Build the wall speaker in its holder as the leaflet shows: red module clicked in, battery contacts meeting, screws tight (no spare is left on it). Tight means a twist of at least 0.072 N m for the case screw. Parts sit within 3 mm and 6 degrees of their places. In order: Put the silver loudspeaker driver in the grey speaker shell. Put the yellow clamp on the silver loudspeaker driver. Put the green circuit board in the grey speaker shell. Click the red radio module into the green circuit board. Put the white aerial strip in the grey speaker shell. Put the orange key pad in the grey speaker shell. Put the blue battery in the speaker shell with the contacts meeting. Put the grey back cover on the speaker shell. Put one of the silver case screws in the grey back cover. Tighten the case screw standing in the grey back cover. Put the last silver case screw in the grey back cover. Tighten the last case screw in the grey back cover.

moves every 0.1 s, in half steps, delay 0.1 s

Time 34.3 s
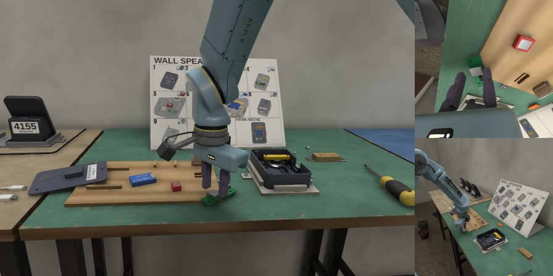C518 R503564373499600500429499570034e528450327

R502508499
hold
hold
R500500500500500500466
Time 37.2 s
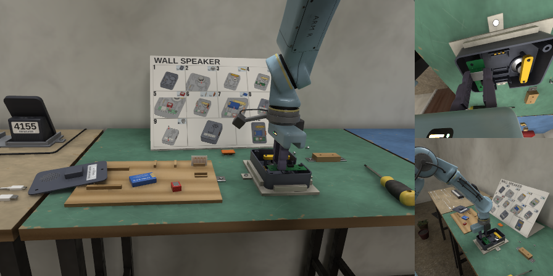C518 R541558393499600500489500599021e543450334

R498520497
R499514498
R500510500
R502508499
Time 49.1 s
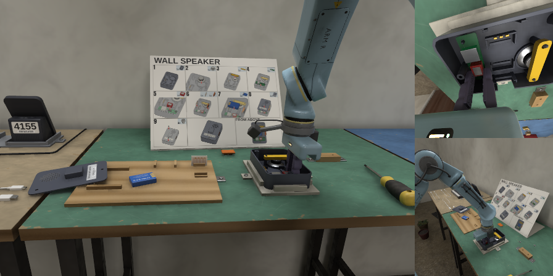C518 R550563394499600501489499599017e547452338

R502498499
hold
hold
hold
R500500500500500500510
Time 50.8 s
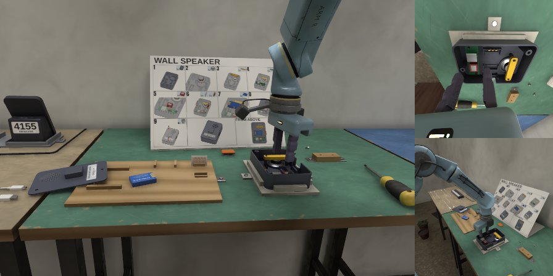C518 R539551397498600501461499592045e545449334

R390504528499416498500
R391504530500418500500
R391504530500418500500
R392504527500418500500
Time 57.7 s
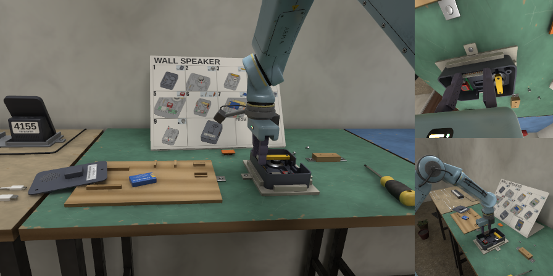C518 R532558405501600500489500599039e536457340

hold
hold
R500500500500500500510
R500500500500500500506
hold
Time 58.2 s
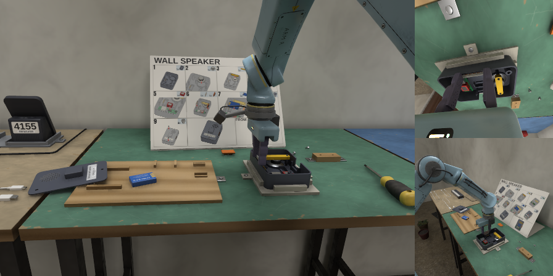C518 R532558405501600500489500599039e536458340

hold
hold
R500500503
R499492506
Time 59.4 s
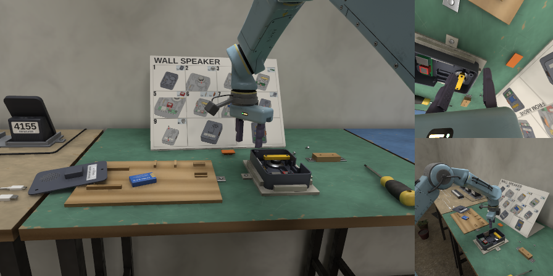C518 R522553419501600500426501567050e539464347

R466508553501418502500
R465510551500418500500
R468520549500426500500
R473530541500438500500
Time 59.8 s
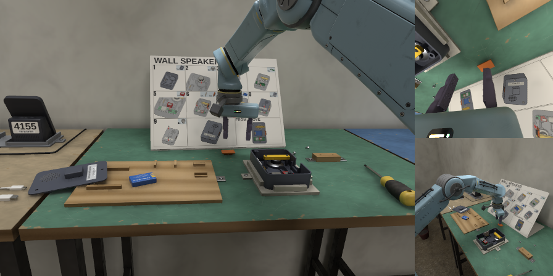C518 R515555431500600500401500511050e540477356

R484538523500462500500
R494538509501484502500
R498522501
hold
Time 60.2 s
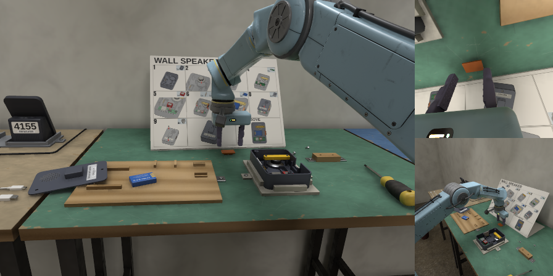C518 R512562435500600500401500487050e539488362

R500500500
hold
R500502500
R498510497
R498518494
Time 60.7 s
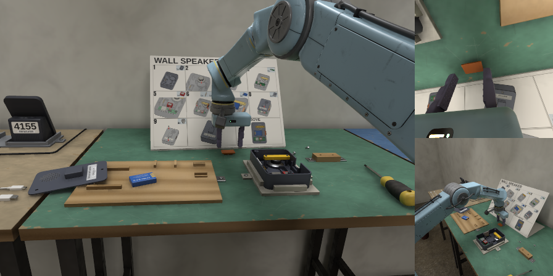C518 R511563435500600501401500487050e539488362

R500520497
R503516500
R503512500
hold
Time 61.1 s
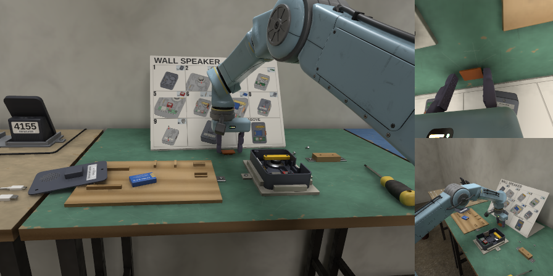C518 R512567434500600500401500487050e539489362

R500502500
R500500500499500498460
R500500500499500498460
R500500500500500500460
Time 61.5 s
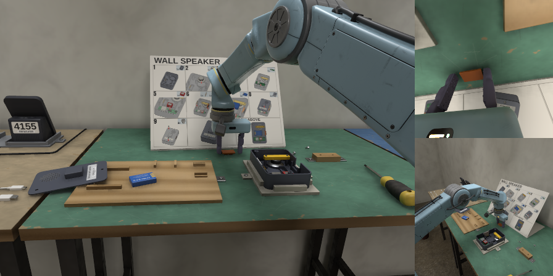C518 R512568434500600500401500487046e538489362

R500500500500500500460
hold
R500500500
hold
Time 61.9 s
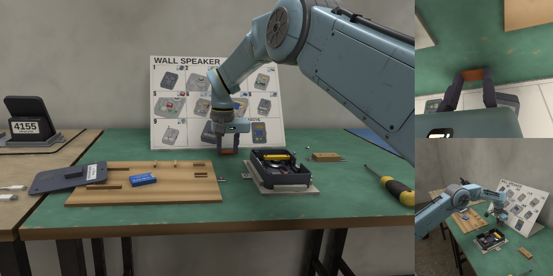C518 R512568434500600500401500487037e538490362

hold
R502478499500494500500
R503458498500482500500
R509468491500454500500
R512494486498430501500
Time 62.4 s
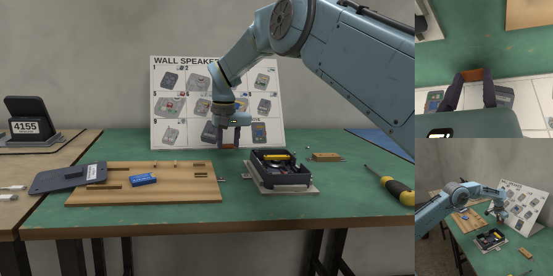C518 R512562434500600500403500477037e539487361

R516504484498420501500
R514504485500418500500
R513504484500416500500
R515506482500418500500
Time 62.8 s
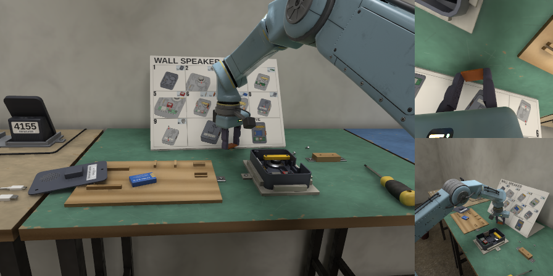C518 R515563431500600500434500425037e545482361

R516506484500418500500
R514504485500418500500
R514504485500420500500e536492502
R513506484497424500500
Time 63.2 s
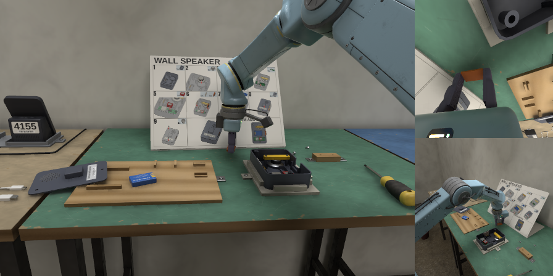C518 R519564427500600500490500400037e551479360

R510512490498442501500
R505518494500462500500
R502516496500482500500
R502510499500494500510
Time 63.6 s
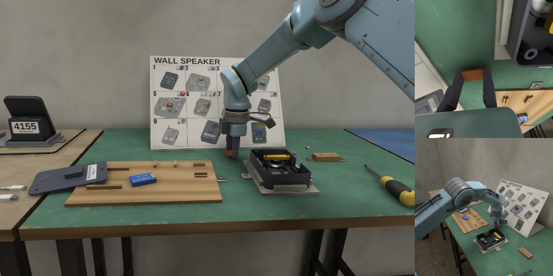C518 R521567425500600500529500404037e556479361

R503504500500500500509
hold
hold
hold
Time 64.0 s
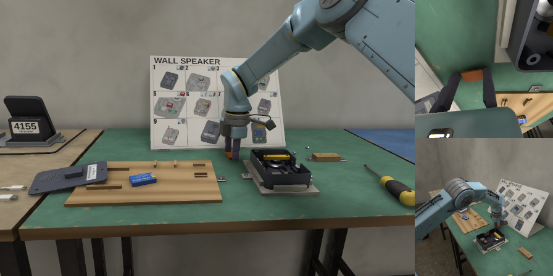C518 R521567425500600500530500404046e556480361

R500498497
R501498494
hold
hold
hold
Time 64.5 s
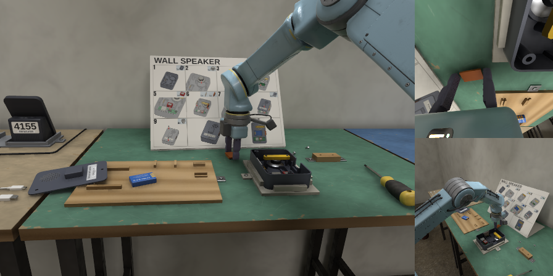C518 R521567424500600500529500404046e557479361

R500474500
R500448500500500497500
R500432500506500481500
R498436501511500463504
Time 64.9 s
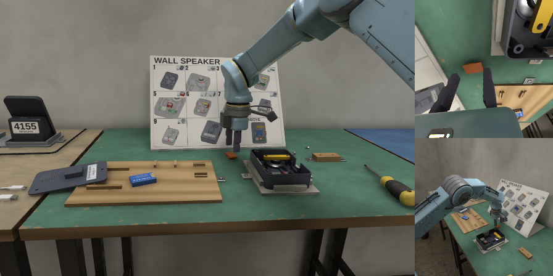C518 R521560424503600501529500404046e556476359

R494468499516498442500
R499504498520498427500
R494522499522500423500
R494524499522500431500
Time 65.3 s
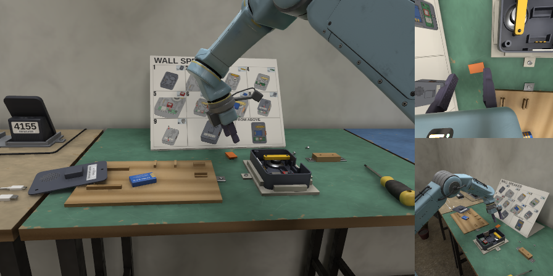C518 R521555424545588513530499404050e538474354

R494530499518498449500
R497534500510498469500
R500524500
hold
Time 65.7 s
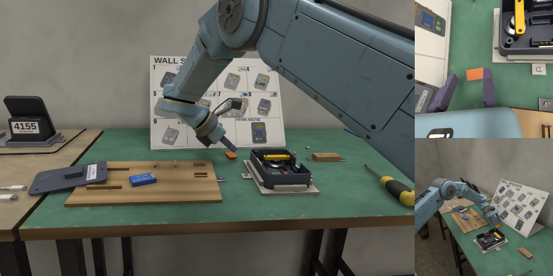C518 R520562424570568522530500405050e519484352

hold
hold
R498506501501500494500
R497512500503500490500
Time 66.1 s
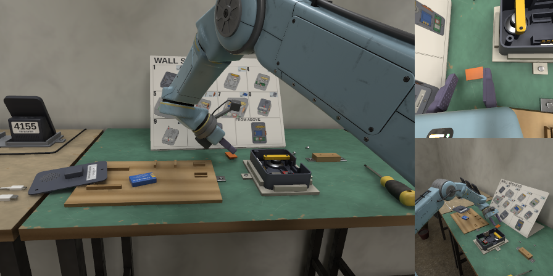C518 R520562424571567522530500405050e518485352

R496516501
R498514501
R500512503
R498508501
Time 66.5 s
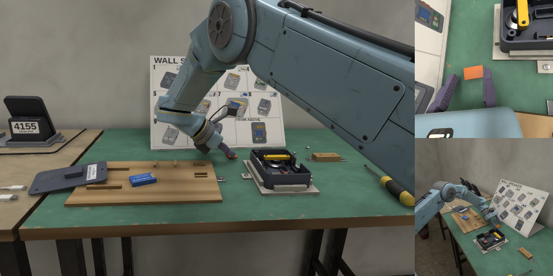C518 R520565424573564523530500405050e516489352

hold
hold
R500500500500500500460
R501500502500500500460
R501500502500500500460
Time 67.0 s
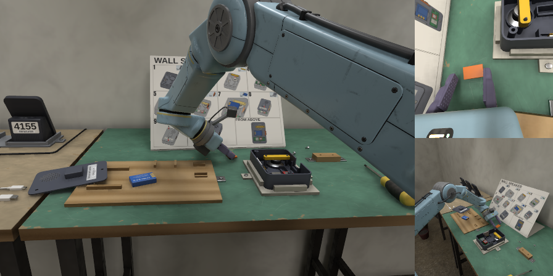C518 R519566424573564523530500405047e516490352

R500500500500500500462
hold
hold
hold
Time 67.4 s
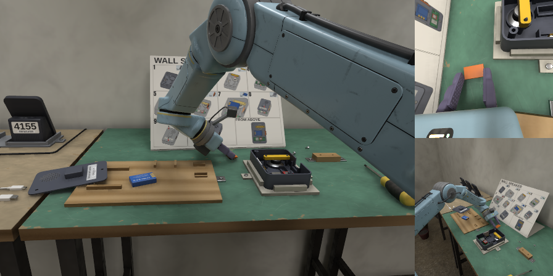C518 R519566424573564523530500405037e516490353

hold
R500472500
R502444499504506502500e513466491
R513438494523522508500
R524452488542540515500
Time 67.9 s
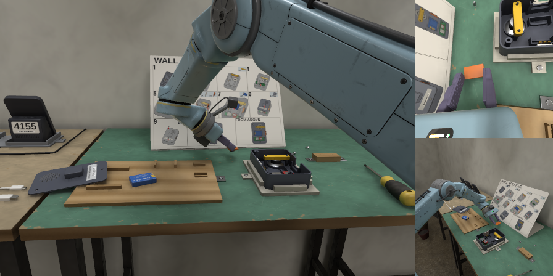C518 R520558424573565522526504404037e517486351

R527470483554552518500
R530486484558558520500
R533494484558560520500
R530494484558560520500
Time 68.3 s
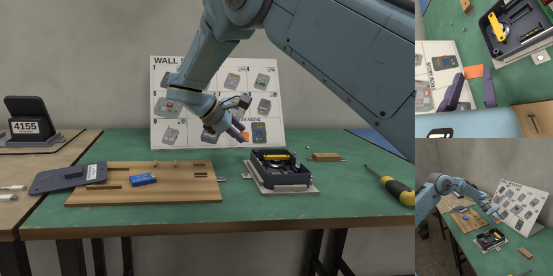C518 R526553421572567520484544411037e520477348

R529494482560560519500
R530494484559560518500
R530494484558562516500
R530494484558562516500
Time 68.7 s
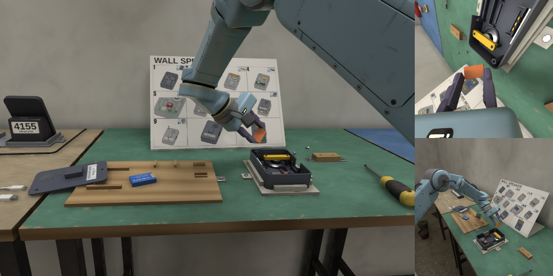C518 R533551417570569517444569454037e523472346

R532494483559562518500
R532492483558562516500e516478491
R530492484555564515500
R530494484556564514500
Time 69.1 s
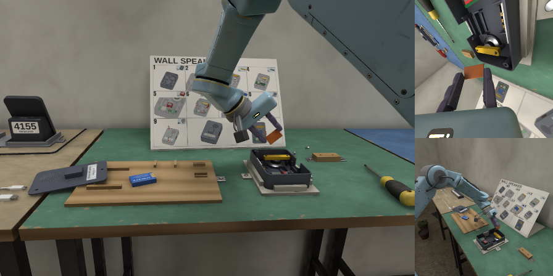C518 R540550414569571514428567517037e525467344

R532494483556564514500
R530494484556564514500
R530492484555566513500
R529494482554566511500
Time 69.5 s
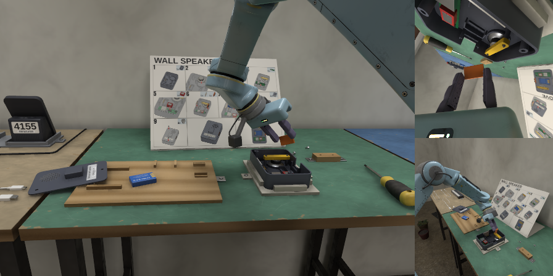C518 R547548410567573511444539573037e527463341

R527498483551564510500
R527504486548558510500
R519522489533540506500
R511536495517520503500
